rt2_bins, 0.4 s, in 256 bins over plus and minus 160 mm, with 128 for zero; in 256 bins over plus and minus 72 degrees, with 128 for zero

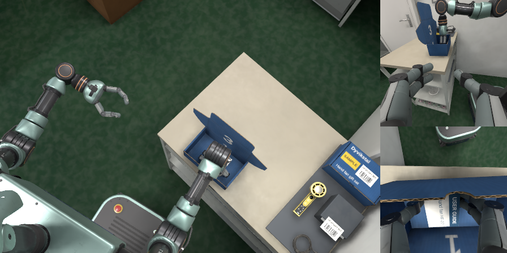R 498 -229 840, 0 0 -100, 17 98 0, 66, tips 0 -46 145, 12 38 147, -12 38 147. L 493 176 958, 4 -95 -31, -99 1 -14, 40, tips 0 29 145, 12 -28 147, -12 -28 146. Base. Camera 238 -277 2234, 24 14 -96, 51 -86 0

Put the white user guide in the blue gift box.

0 128 128 128 128 128 128 105 128 120 128 128 135 128 128 135 128 128 128 128 128 128 128 174 128 128 128 128 128 128 128 128 128 128 128 128
